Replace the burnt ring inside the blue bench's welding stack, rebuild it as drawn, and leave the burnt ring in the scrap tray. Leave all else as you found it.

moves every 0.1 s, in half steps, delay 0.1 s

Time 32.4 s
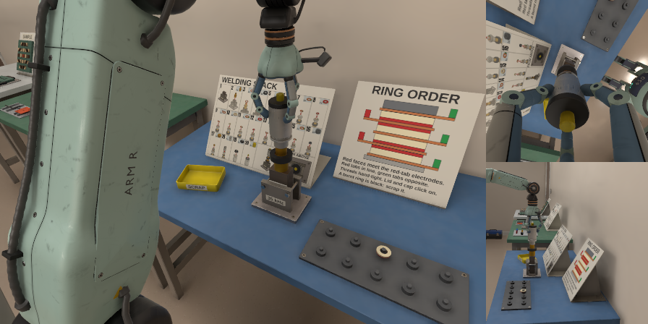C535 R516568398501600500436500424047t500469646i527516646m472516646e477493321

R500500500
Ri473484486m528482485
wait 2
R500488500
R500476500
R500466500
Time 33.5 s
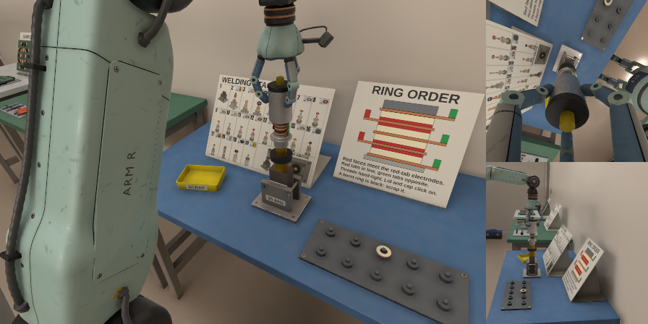C535 R516556398501600500435500424047t500469646i527516646m472516646e476493320

R486434499500514500500
R464454496500534500500
R440480495500556502500
R418502494500576502500
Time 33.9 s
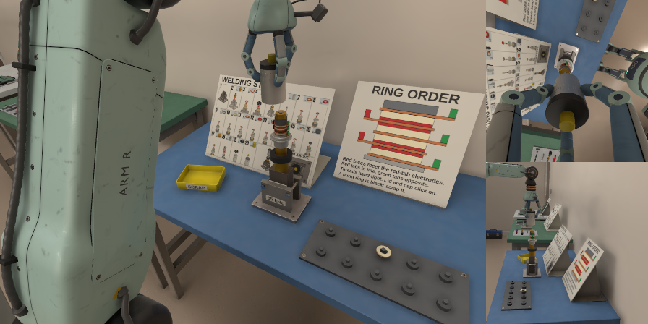C535 R510546397501600500422501437047t500469646i527516646m472516646e475492318

R404516493500590500500
R404532491500596500500
R410550491500600500500
R430570494500594502500
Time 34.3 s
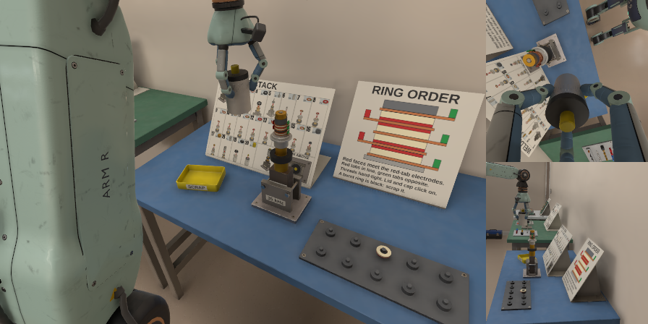C535 R487553395501600500401501511047t500469646i527516646m472516646e468487310

R448586497500584502500
R466598496500574502500
R480602497500564500500
R486604499502560500500
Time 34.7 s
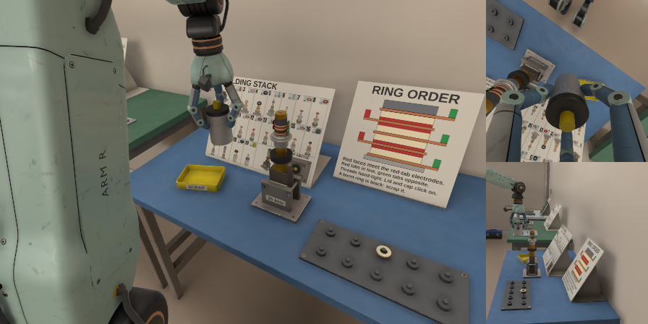C535 R479571395500600500419500558047t500469646i527516646m472516646e467487311

R488602499502556500500
R488604497500548502500
R490606497500538502500
R494604500502526500500
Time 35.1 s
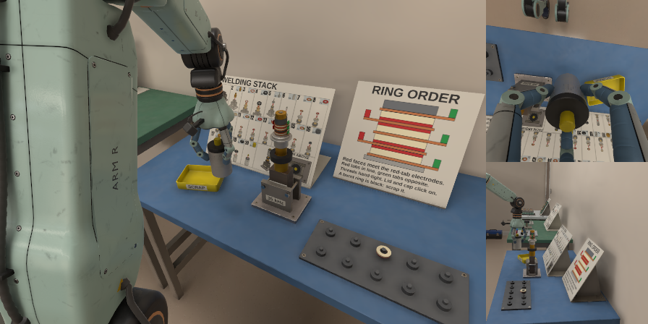C535 R476595394500600499448500585047t500469646i527516646m472516646e468490317

R498602500502514500500
R500598500
R500584500
R500562500
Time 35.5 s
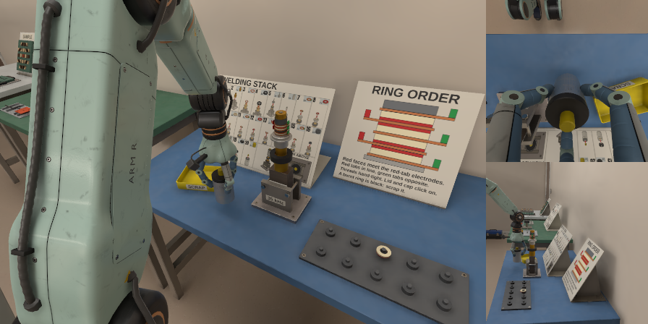C535 R476617395499600500456500590047t500469646i527516646m472516646e470496328

R500540498
R500524498
R500516500
hold
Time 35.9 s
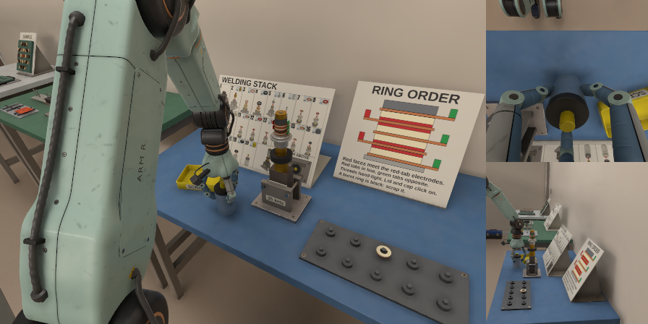C535 R476626394499600500456500590047t500469646i527516646m472516646e471500334

hold
R500502500
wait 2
Rt500512496i486491495m515490494
R500500500t500499500i499500500m501500500
R500500500500502500500t500498500i502501500m498501500
R500498500t500496500i503502500m497502500
R500488500500506500500t500492500i506504500m494504500
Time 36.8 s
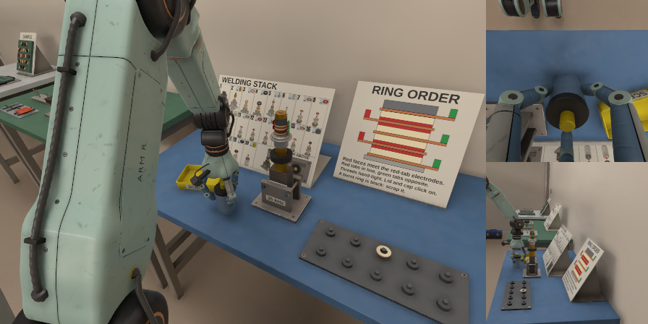C535 R476626394500600500456500590052t500467646i529517646m470517646e471500335

R500474500500512500500t500492500i507504500m494504500
R500448500500524500500t500495500i505503500m496502500
R500424500500538500500
R500406500500552500500
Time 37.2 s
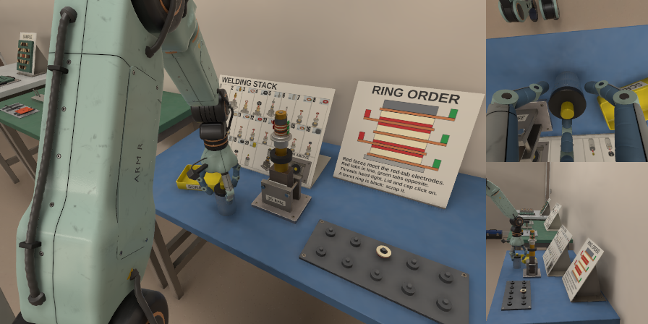C535 R476620394500600500466499594065t500459646i535520646m465520646e470497331

R500396500498566500500
R500396500498582500500
R500396500500596500500
R502396500500602500500
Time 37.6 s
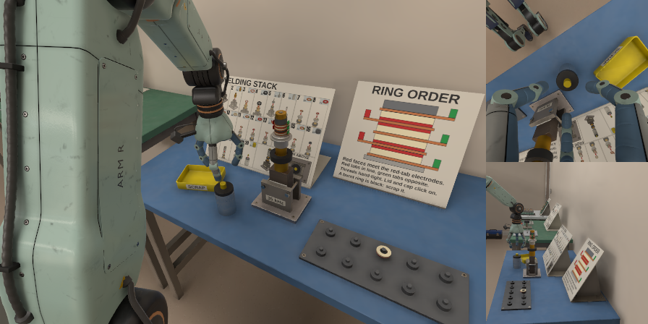C535 R476598394500600500515500599066t500459646i535521646m464520646e468491319

R504398500498602500500
R512406503498602500500
R524416503500602500500
R542426504500604500500
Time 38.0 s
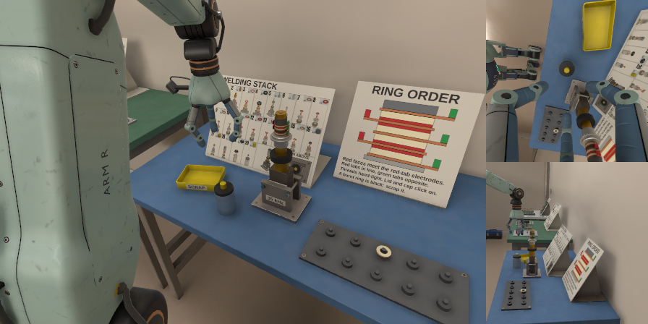C535 R478573395500600500586500551066t500459646i535521646m464520646e467487310

R556440505500604500500
R570454508500604500500
R582462508500604500500
R590466507500606500500
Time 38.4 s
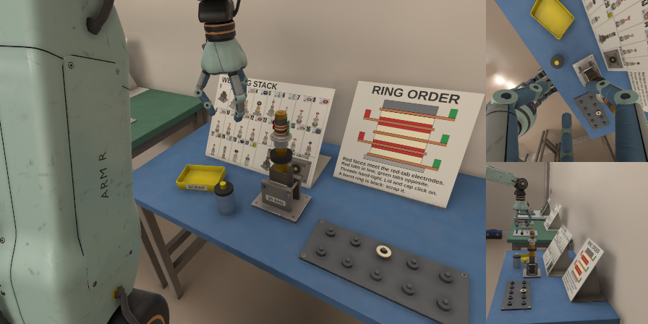C535 R488561396500600501599500485066t500459646i535521646m464520646e468488311

R592472507498604498500
R582480506498600498500
R570492508500600498500
R548508504500600498500
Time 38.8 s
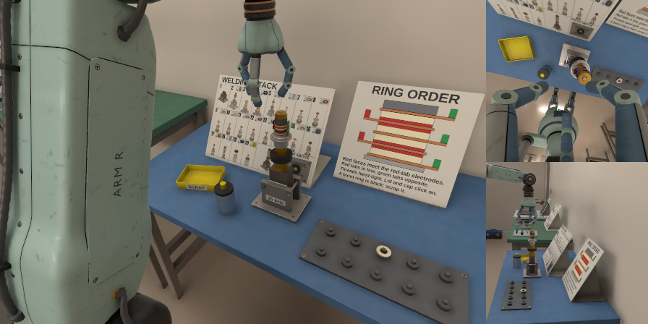C535 R510555397500600500550500414066t500459646i535521646m464520646e475492318

R528522501500598498500
R514528501500580498500
R506524500500556498500
R502512500500530500500
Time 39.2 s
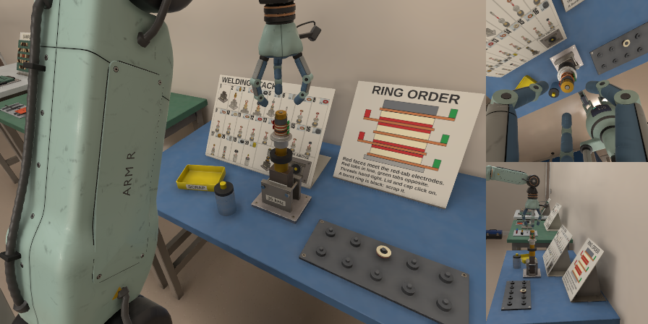C535 R515559398500600500492500400066t500459646i535521646m464520646e477493320

hold
hold
hold
hold
R498508500t500511500i491494500m510495500
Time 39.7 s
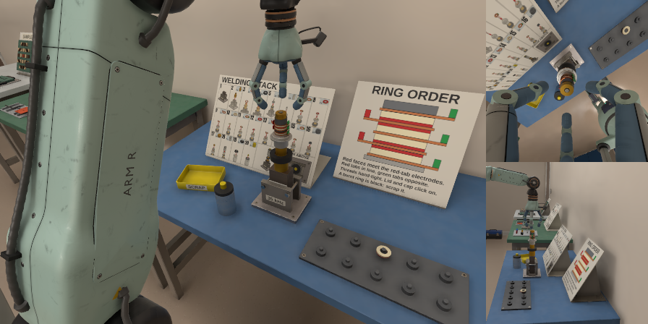C535 R516560398500600500479500402066t500459646i535521646m464520646e477493320

R498516500
R500520500t500511500i490494500m510495500
R500522500t500501500i499500500m501500500
R500520500t500506498i492496497m508495497
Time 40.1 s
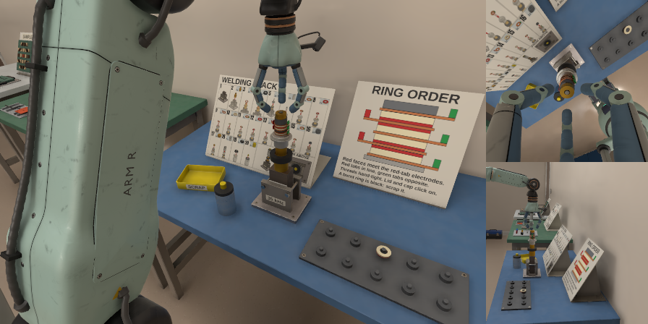C535 R515563398500600500479500402046t500470646i527516646m473516646e477493320

R500516500t500504500i497498500m503498500
R500512500
R500508500i499499502m501500502
R500506500t500505499i493496498m508496498
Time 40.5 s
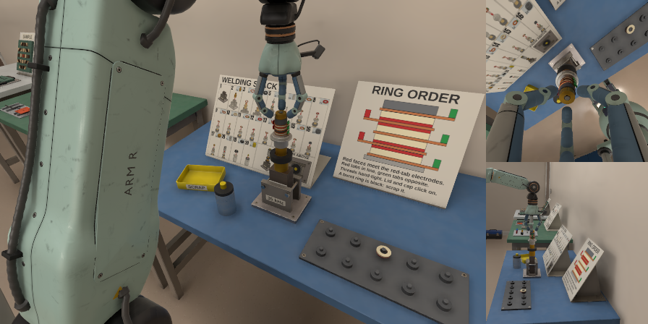C535 R515567398500600500479500402036t500474646i523513646m477513646e477493320

Rt500515494i481489491m519489491
R500500500t500504499i495497498m505497498
Rt500495502i505503503m494503503
Rt500493503i507504503m493504503
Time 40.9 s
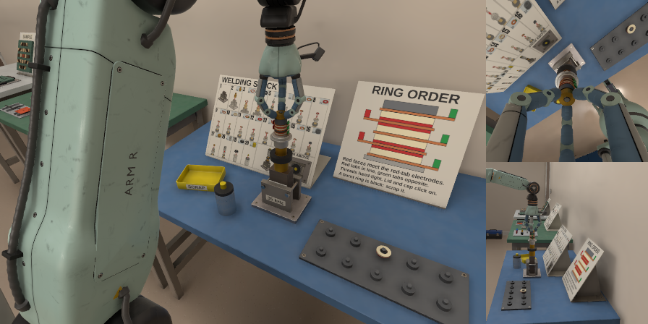C535 R515568398500600500479500402021t500481644i516509644m484509644e477493321

Ri506504503m493504503
Rt500498501i502501501m498501501
hold
Rt500506499i494497499m506497499
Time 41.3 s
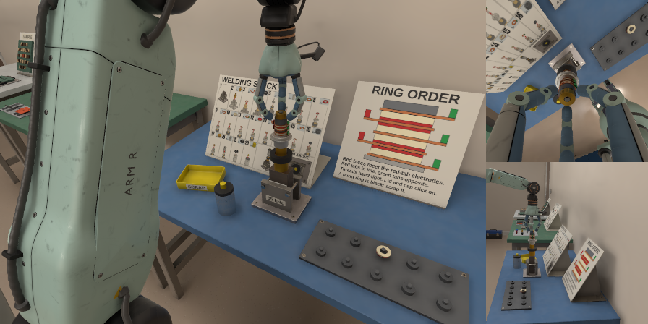C535 R515567398500600500479500402036t500474647i523513647m477513647e477493320

hold
Rt500506500i495497500m505497500
Rt500505500i496497500m504497500
Rt500505500i496497500m504497500
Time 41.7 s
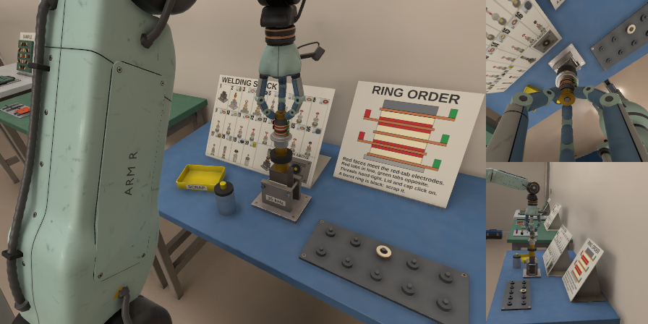C535 R515568398500600500479500402024t500480647i518510647m483510647e477493320

Rt500501499i499499499m501499499
Rt500509496i489494494m511494494
Rt500516491i480488487m520489487
Rt500522488i473484482m526485482
Ri474485483
R500498500500496500500i475485483
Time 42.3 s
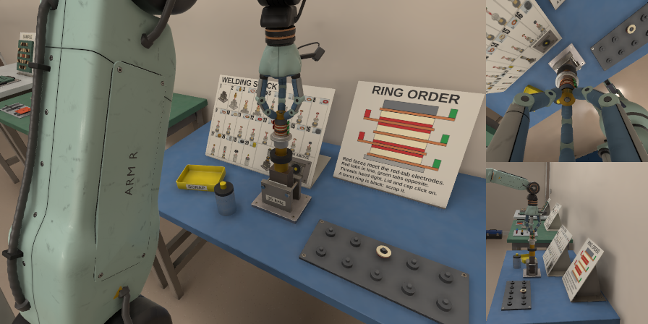C535 R516568398500600500479500402019t500483646i515509646m485509646e477493321

R500498500500472500500
R500498500500444500500
R500498500500418500500t500515493i482488489m520490489
R500498500500402500500t500514493i483488490m519491490
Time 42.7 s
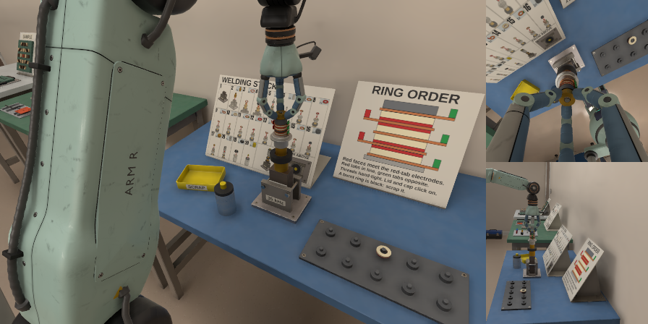C535 R516568398500600500500500400019t500483646i515510646m484508646e477493321

R500498500500398500500t500516492i481487488m521489488
R500498500500396500500t500519490i478485485m524487485
R500498500500394500500t500520489i476484483m526486483
R500498500500394502500
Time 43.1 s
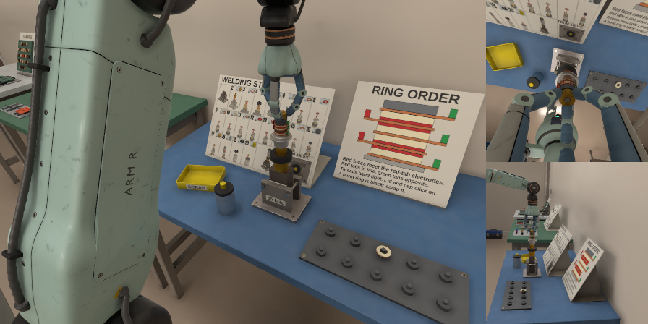C535 R516568398500600500570500428019t500483646i515509646m485509646e477493320

R500498500500394502500
R500498500500392500500
R500498500500394500500
R500498502500394502500
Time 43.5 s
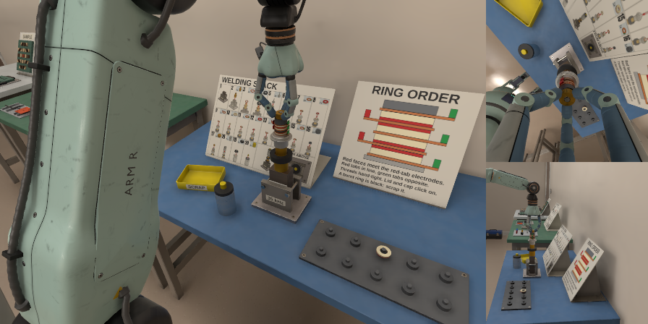C535 R516568398500600500600500501019t500483646i515509646m485509646e477493320

R500498502500394502500
R500498500500394500500
R500498500500394500500
R500498502500394500500
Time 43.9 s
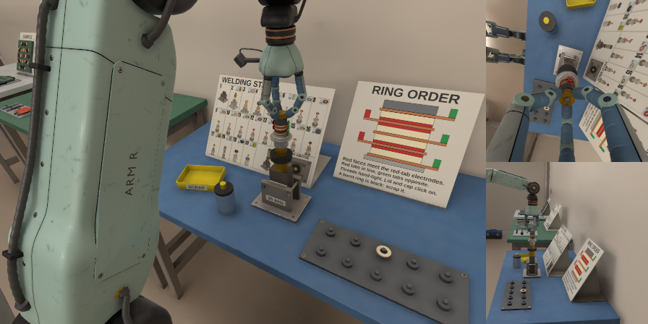C535 R516568398500600500561500579019t500483646i515509646m485509646e477493321

R500498502500394500500
R500498500500396500500
R500498500500412502500
R500498500500428502500
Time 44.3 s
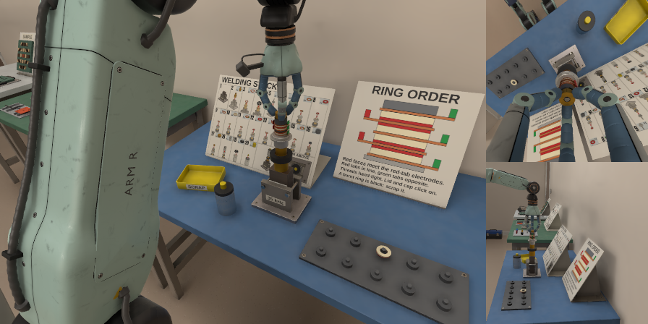C535 R516567398500600500488500599019t500483646i516509646m485509646e477493321

R498498500500458500500
hold
hold
hold
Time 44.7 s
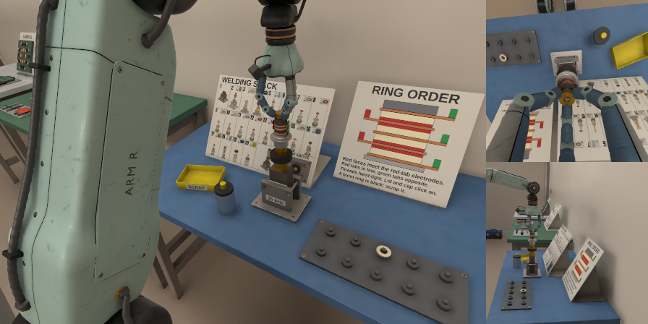C535 R516567398500600500463500593019t500483646i516509646m485509646e477493321

Rt500518490i478487486m522487486
Rt500520490i476486485m523486485
Rt500521489i475486484m525486484
hold
Rt500516492i481489488m519489488
R500498500500502500500t500506498i493496497m507496497
R500498500500510500500t500499500i501500500m499500500
R500500500500530500500t500497500i503502500m497501500
R500500500500552500500t500495500i504503500m496502500
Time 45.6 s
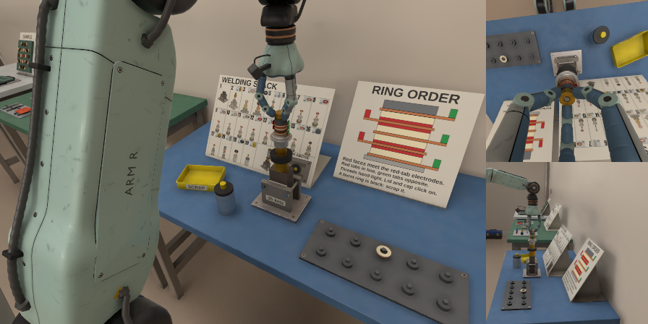C535 R516567398500600500466500594021t500481647i517509646m484509646e477493321

R500500500500576500500t500495500i504503500m495503500
R500500500500596500500t500496500
R500500500500606500500
R500500500500604500500
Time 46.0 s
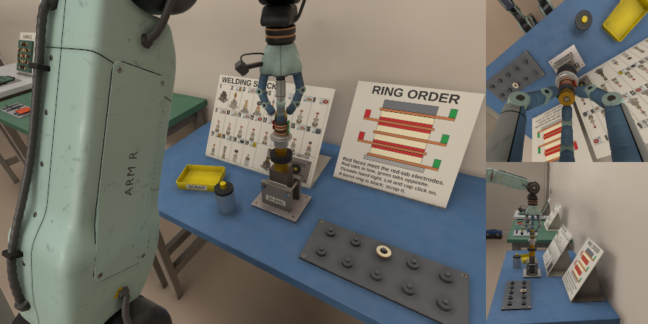C535 R516567398500600500521500598032t500476647i521512646m479512646e477493321

R500500500500606500500
R500500500500606500500
R500500500500608500500
R500500500500604500500
